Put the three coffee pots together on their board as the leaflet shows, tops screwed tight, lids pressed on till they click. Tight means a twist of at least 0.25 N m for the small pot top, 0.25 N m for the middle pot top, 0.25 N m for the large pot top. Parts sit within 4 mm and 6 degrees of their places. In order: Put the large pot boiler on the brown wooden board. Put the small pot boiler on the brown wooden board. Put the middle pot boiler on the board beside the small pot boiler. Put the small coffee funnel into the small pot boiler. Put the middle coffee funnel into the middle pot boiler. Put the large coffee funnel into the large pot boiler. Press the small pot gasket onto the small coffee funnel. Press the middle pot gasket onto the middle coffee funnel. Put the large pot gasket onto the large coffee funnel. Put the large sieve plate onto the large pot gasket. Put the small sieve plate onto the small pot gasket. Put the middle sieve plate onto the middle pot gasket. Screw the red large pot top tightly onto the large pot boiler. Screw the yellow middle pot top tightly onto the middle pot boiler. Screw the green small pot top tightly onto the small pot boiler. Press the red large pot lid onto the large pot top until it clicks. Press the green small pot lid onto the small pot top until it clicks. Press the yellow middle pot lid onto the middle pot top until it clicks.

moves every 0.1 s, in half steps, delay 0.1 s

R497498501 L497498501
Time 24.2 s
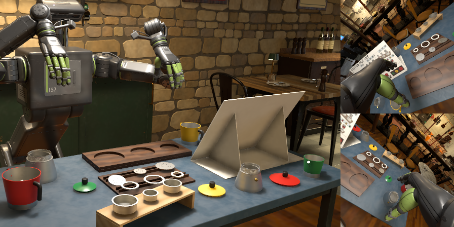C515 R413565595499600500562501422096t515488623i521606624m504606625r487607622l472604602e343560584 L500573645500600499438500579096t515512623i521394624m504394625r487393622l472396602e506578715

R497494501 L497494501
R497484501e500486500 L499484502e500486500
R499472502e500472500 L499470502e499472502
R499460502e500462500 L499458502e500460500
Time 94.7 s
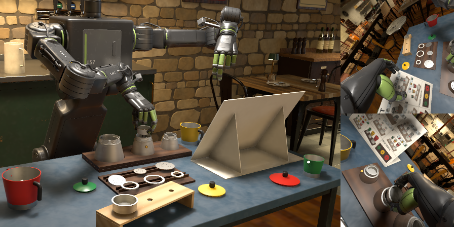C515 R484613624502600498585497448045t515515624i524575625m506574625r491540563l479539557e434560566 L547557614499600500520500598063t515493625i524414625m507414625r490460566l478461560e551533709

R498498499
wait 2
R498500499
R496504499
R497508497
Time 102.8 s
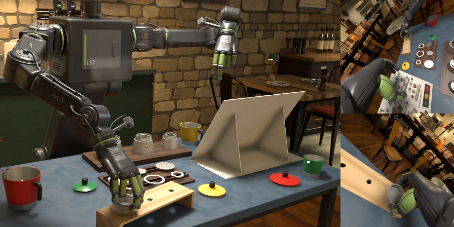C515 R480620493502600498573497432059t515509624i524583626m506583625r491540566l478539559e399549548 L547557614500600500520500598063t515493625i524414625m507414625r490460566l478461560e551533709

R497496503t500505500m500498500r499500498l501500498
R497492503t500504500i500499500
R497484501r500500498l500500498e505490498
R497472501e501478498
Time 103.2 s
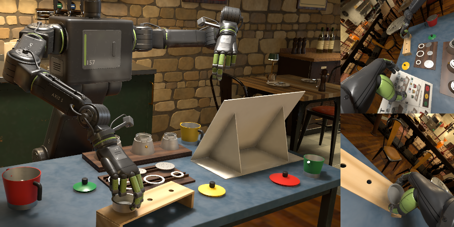C515 R480619493502600498573497432058t515511624i523584626m506583626r490540564l479539558e399549548 L547557614500600500520500598063t515493625i524414625m507414625r490460566l478461560e551533709

R498464506e497482497
R495458519500494500500e483480495
R489462539500484500500
R481468564500470500500
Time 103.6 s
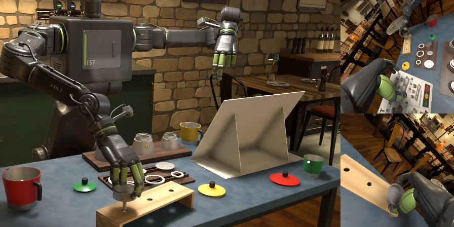C515 R480612495503600498576497435058t515511624i524584626m506583626r490540563l479539557e396544547 L547557614499600500520500598063t515493625i524414625m507414625r490460566l478461560e551533709

R476478589500460500500
R473484608500452500500
R471488618502446501500e443494503
R471490622502446501500e451492504
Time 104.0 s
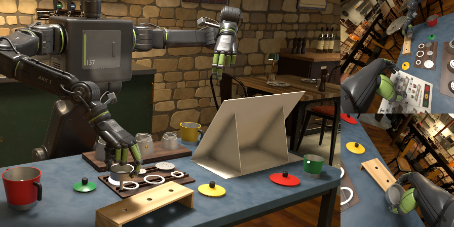C515 R474607518503600499594497466057t515511624i524583626m506583626r490540563l479539557e379541547 L547557614499600500520500598063t515493625i524414625m507414625r490460566l478461560e551533709

R471490622502446501500
R471492624502444501500
R471488622502444501500
R471490622502444501500
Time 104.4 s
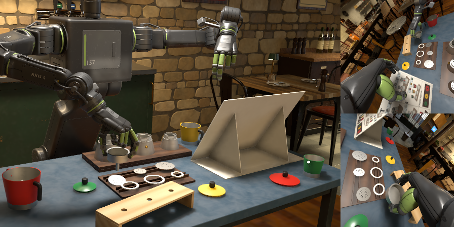C515 R468605545503600500600497507057t515511624i524583626m506583626r490540563l479539557e370541548 L547557614500600500520500598063t515493625i524414625m507414625r490460566l478461560e551533709

R471490622502444501500e490498503
R471490622502444501500
R472490620502444501500
R471492622502444501500
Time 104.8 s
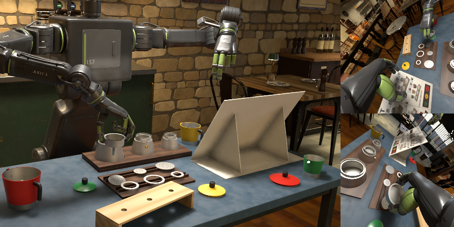C515 R463603568503600501591497542057t515511624i524583626m506583626r490540563l479539557e368540549 L547557614500600500520500598063t515493625i524414625m507414625r490460566l478461560e551533709

R471490622500446500500e526502495
R473492618502448501500e537502493
R475496608502450501500e546502492
R481506587502460501500e542508493
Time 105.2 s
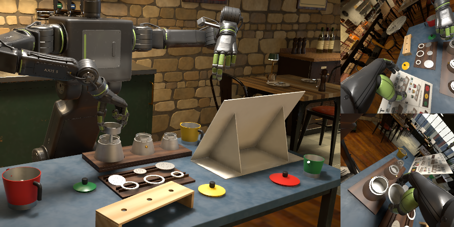C515 R457602596502600502564497577057t515511624i524583626m506583626r490540563l479539557e374541547 L547557614500600500520500598063t515493625i524414625m507414625r490460566l478461560e551533709

R484516562500472500500t499503500i500498500m500497499
R491526535500484500500
R495530513
R497524503
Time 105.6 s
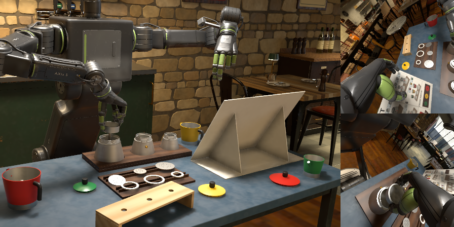C515 R455607605501600502552498585056t514511624i524582626m506583625r490540563l479539557e380544547 L547557614499600500520500598063t515493625i524414625m507414625r490460566l478461560e551533709

R497514501
hold
hold
hold
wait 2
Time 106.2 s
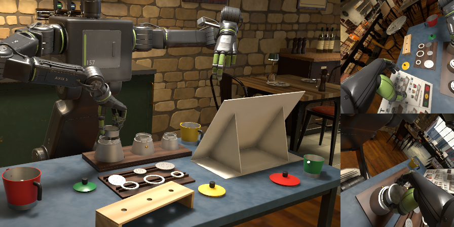C515 R455609605501600502552498585056t514511624i524582626m506583625r490540563l479539557e380546547 L547557614500600500520500598063t515493625i524414625m507414625r490460566l478461560e551533709

hold
hold
R498500499
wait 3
R496500500501500498500
R496504500
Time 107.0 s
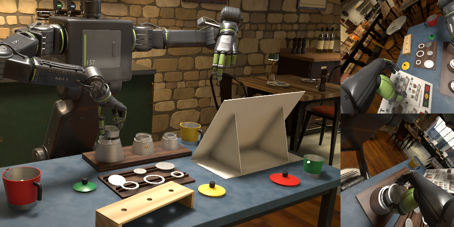C515 R455609605502600502553497585056t514511624i524582626m506583625r490540563l479539557e380546547 L547557614500600500520500598063t515493625i524414625m507414625r490460566l478461560e551533709

R493510502500498496500
R493514502498498493500
R496512500
R496510500499500497500
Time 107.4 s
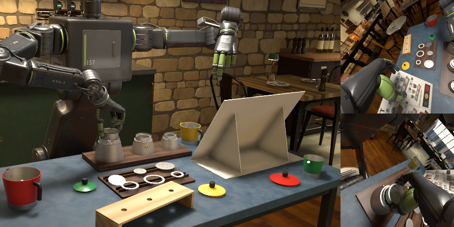C515 R454612605505600502552496585056t514511624i524582626m506583625r490540563l479539557e378548548 L547557614500600500520500598063t515493625i524414625m507414625r490460566l478461560e551533709

hold
R497502501
hold
hold
hold
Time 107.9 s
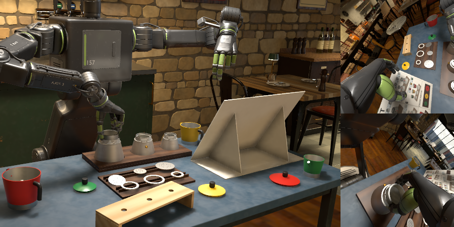C515 R454613605506600501552496585056t514511624i524582626m506583625r490540563l479539557e377548548 L547557614500600500520500598063t515493625i524414625m507414625r490460566l478461560e551533709

R497500501500502500500t500502500i500499500m500499500
Rt501500500i500500501m500499500
R497498501500502500500t500498500i500502500m500502500
R497496501t500496500i500505500m500505500
Rt500489500i500511499m500511500r500500501l500500501
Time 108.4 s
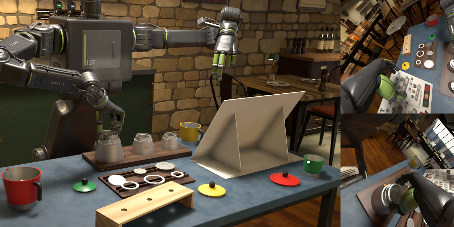C515 R454613605505600501553496585059t514510624i524583626m506584625r490540563l479539557e377548548 L547557614500600500520500598063t515493625i524414625m507414625r490460566l478461560e551533709

R500496500t501489500m500510500r500500502l500500502
R500496500t501493500
Rm500502500r500500502
R497498501l501500501
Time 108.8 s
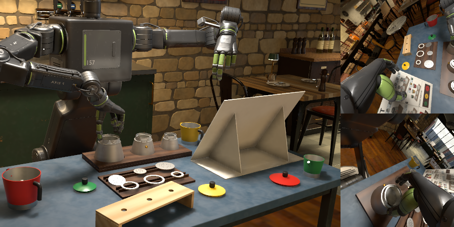C515 R454613604505600501553496585080t515499624i524594625m506594625r490540565l478539559e377548548 L547557614500600500520500598063t515493625i524414625m507414625r490460566l478461560e551533709

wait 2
R500494500500502500500
R505490498500506500500
R521486489501518498500
R540486479500532500500t500507500i500493500m500494500
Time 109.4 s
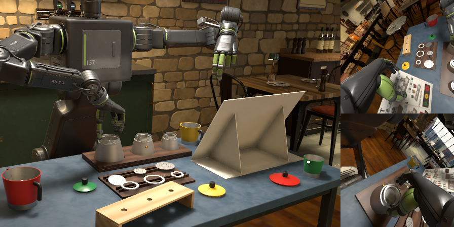C515 R455612604505600501555496584080t515499624i524594625m506594625r490540566l479539559e377547548 L547557614500600500520500598063t515493625i524414625m507414625r490460566l478461560e551533709

R563488467502550501500t500513500i500487500m500488500e529488496
R583492457502566501500i500487500m500488500e540498496
R594496451500574500500t500502500i500499500m500499500
R597498450500578500500t500503500i500499500m500499500r500500499l500500499
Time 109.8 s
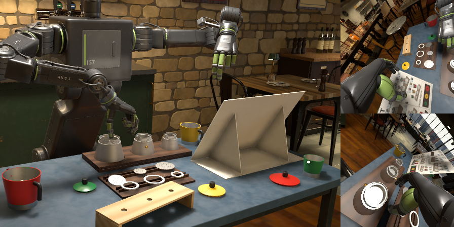C515 R471610596504600500585496553056t515511624i524581625m506583625r490540566l479539559e386547547 L547557614500600500520500598063t515493625i524414625m507414625r490460566l478461560e551533709

R597504450501580498500t499500500i500499500m500499500r500500501l500500501
R596514452501580498500t500503500i500496500m500496500r500500499l500500499
R594526453501580498500r500500498l500500499
R589538453501578498500i500499500m500499500r500501500l501500500
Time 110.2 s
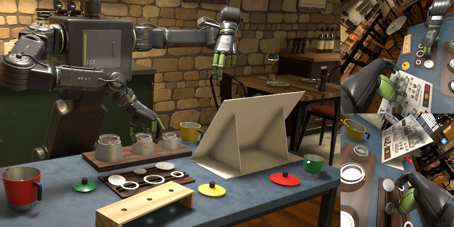C515 R490612586503600499600497505056t515511624i524581625m506583625r490540566l479539559e397554549 L547557614500600500520500598063t515493625i524414625m507414625r490460566l478461560e551533709

R584546456499576497500t500503500i500499500m500499500r500500499l501500500e589552541
R576550461499572497500t500502500m500499500r500500501l500500501e589546548
R559546470499558497500t500502500i500498500m500498500r500500499l500500499e574538546
R541540477498540499500i500499500r500500501l500500501
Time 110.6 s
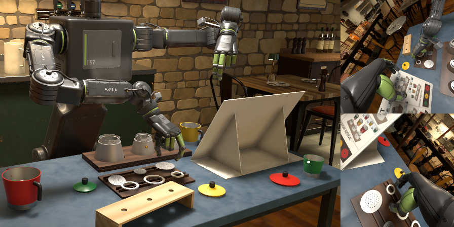C515 R511623575503600498584497446051t515514624i524580625m506581625r490540565l479539559e420567559 L547557614500600500520500598063t515493625i524414625m507414625r490460566l478461560e551533709

R520526486498522499500i500501500r500500501
R504516495500510500500i500501500
R498506499
hold
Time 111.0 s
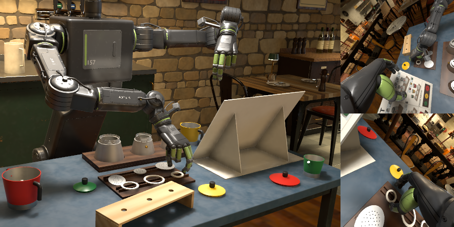C515 R515628573502600498575497434050t515514624i524580625m506580625r490540566l479539560e423569563 L547557614499600500520500598063t515493625i524414625m507414625r490460566l478461560e551533709

hold
hold
hold
R497502501
R497510501
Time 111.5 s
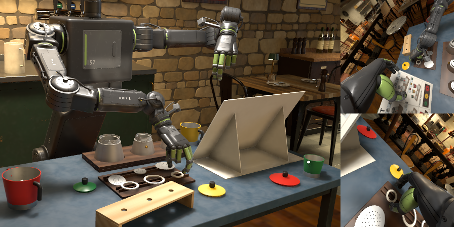C515 R515628573503600498575496434050t515514624i524580625m506580625r490540566l479539560e424570563 L547557614499600500520500598063t515493625i524414625m507414625r490460566l478461560e551533709

R497518501
R497524501
R497520501499500497500
R497512501t500505500i500495500m500495500
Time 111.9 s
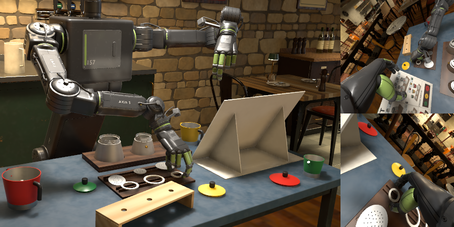C515 R515633573503600497575496434050t515514624i524580625m506580625r490540566l479539560e423572564 L547557614499600500520500598063t515493625i524414625m507414625r490460566l478461560e551533709

hold
R496500500500502500500i500495500m500495500
R497498501500504500500i500499500m500499500
Rt500503500i500499500m500498500r500500498l500500498
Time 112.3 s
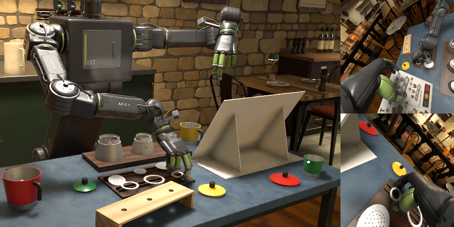C515 R515634573503600497574496433041t515519624i524575625m506575625r490540566l479539560e423573565 L547557614499600500520500598063t515493625i524414625m507414625r490460566l478461560e551533709

R498498499500502500500t500501500i500499500r499500500l500500499
Rt500503500i500498500m500497500r500500499l500500499
Ri500497500r500500498l500500499
Rt500504500l500500498
R497496501r500501498
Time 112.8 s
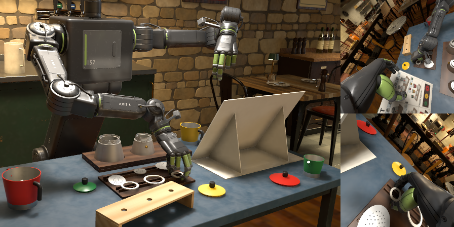C515 R515634573503600497573496432039t515520625i524573625m506573626r490540565l478539558e424573565 L547557614499600500520500598063t515493625i524414625m507414625r490460566l478461560e551533709

R497492501t500503499
R497486503t500502499
R495478513500494500500i500499500
R495470530500486500500r500500501l501500501
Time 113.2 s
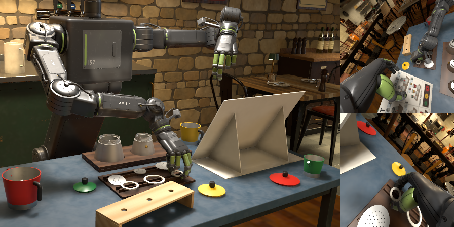C515 R515633573503600497573496432038t515520624i524573626m506573626r490541563l478539557e424573565 L547557614499600500520500598063t515493625i524414625m507414625r490460566l478461560e551533709

R491468555500474500500t500502500e501484492
R489468577500464500500e503482493
R488470596500456500500e506486496
R487472609500450500500e513488501
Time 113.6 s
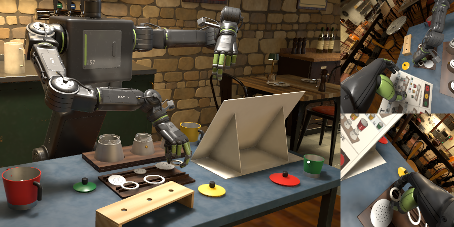C515 R514626587504600498587496450039t515519624i524573626m506573626r490541564l479539558e424569563 L547557614499600500520500598063t515493625i524414625m507414625r490460566l478461560e551533709

R487472611500448500500t500502500e517488505
R487472611502448501500r500499501e523486507
R486474613502448501500l500500501e530484512
R485474610500450500500e535482516
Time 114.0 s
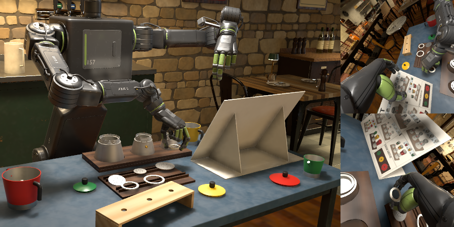C515 R511620612504600499599496487039t515519625i524573626m506573626r490540564l479539558e428566564 L547557614499600500520500598063t515493625i524414625m507414625r490460566l478461560e551533709

R486474606500452500500
R487480598500454500500t500501500
R491488578500464500500
R491496557502474501500
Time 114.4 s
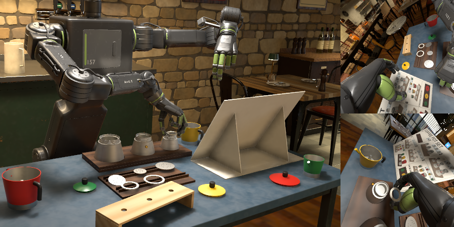C515 R509616632504600500598496519039t515519625i524573626m506573626r490540565l479539558e435564567 L547557614499600500520500598063t515493625i524414625m507414625r490460566l478461560e551533709

R494502532502486501500
R496504511500494500500
R497504501
hold
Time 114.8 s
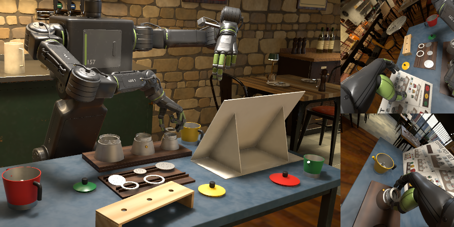C515 R509617640504600501595496532039t515519625i524573626m506573626r490540565l479539558e438564570 L547557614499600500520500598063t515493625i524414625m507414625r490460566l478461560e551533709

hold
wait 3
R497500501
R497502501503500499500
R497504501
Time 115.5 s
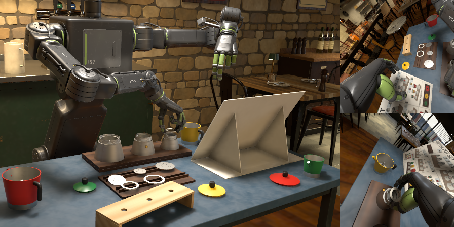C515 R509617640504600501595496532039t515519625i524573626m506573626r490540565l479539558e437564570 L547557614499600500520500598063t515493625i524414625m507414625r490460566l478461560e551533709

R496506499
R496506499
R498504499
R498502499m500499500
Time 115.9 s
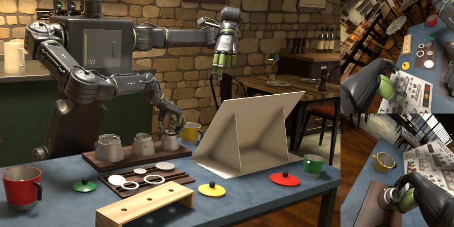C515 R509619640504600502595496532039t515519625i524573626m506573626r490540565l479539558e437565570 L547557614499600500520500598063t515493625i524414625m507414625r490460566l478461560e551533709

Rt500501500m500499500
R497498501501502498500t500499500i500501500m500501500
Rt500497500i500504500m500504500
R497496501t500495500i500506500m500506500
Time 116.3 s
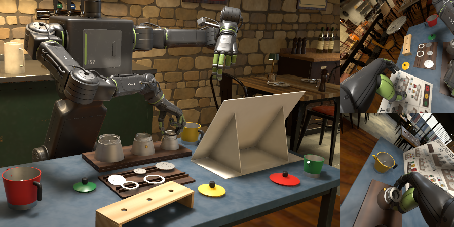C515 R509619640504600502595495531040t515518625i524573626m506573626r490540565l479539558e437566570 L547557614500600500520500598063t515493625i524414625m507414625r490460566l478461560e551533709

Rt500493500i500507500m500507500r500500501
Rt500496500l500500501
R496496500t500499500
Rr500500501
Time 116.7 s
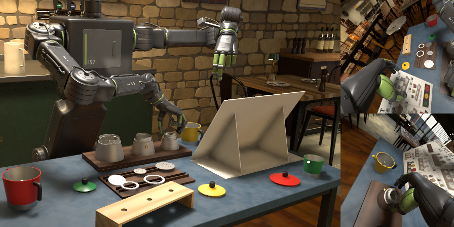C515 R509619640505600502595495531053t515512625i524580626m506580626r490540565l479539559e437566570 L547557614499600500520500598063t515493625i524414625m507414625r490460566l478461560e551533709

R498496499
hold
hold
hold
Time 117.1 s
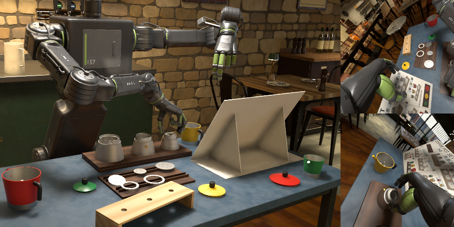C515 R509618640505600502595495531053t515513625i524581626m506581626r490540566l478539559e437566570 L547557614499600500520500598063t515493625i524414625m507414625r490460566l478461560e551533709

R498494499499502502500t500512500i500488500m500487500
R498492499497504503500
R498494499497502501500t500512500i500487500m500487500
R497500501500498500500t500511499m500493499
R496504500t500504500i500494500m500494500
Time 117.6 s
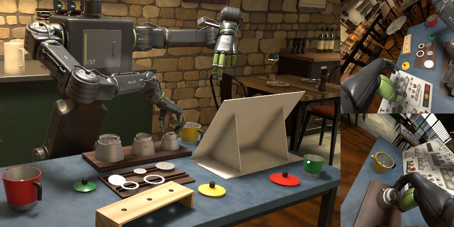C515 R509618640503600501595496530028t515525625i524568626m506567626r490540566l478539559e437565570 L547557614499600500520500598063t515493625i524414625m507414625r490460566l478461560e551533709

R496506500t500504500i500495500
R495502502t501500500i500498500m500499500
R494502504t501504499i499497499m500498499r500500498l500500499
R493502502t501504499i499497499m500497499l500500498
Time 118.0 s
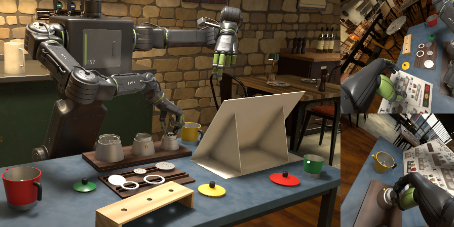C515 R509619640503600501595496530019t515529625i524563626m506563626r490540566l478539559e437565571 L547557614500600500520500598063t515493625i524414625m507414625r490460566l478461560e551533709

R496500499r500500497l501500497
R501500496
R503500499t500502500r500501498
R501500503t499500500i500501500m500502500r500500502l500500502
